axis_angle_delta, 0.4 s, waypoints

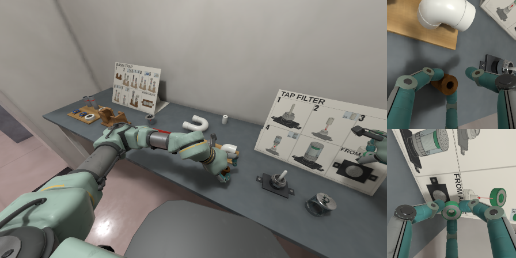R 502 -460 172, 55 -29 -79, 31 -80 51, 27, tips 0 -21 146, 17 12 147, -20 12 146. L 423 -34 48, 34 -52 -79, 43 -66 62, 37, tips 0 34 147, 21 -10 147, -19 -10 147. Base. Head 15 40. Camera 107 20 502, 74 20 -64, 26 -97 0

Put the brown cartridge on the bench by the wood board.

right position: 0.0 0.0 0.0; gripper: 1.2; thumb: -0.1 0.8 -0.3; index: -0.9 -0.5 -0.4; middle: 0.9 -0.5 -0.4
left position: -0.1 0.0 0.0; rotation: 0.04 0.03 -1.00 3.0; gripper: 4.1; thumb: 0.0 0.3 0.0; index: 0.3 -0.1 0.0; middle: -0.2 -0.1 0.0
base: 0.0 0.0 0.0
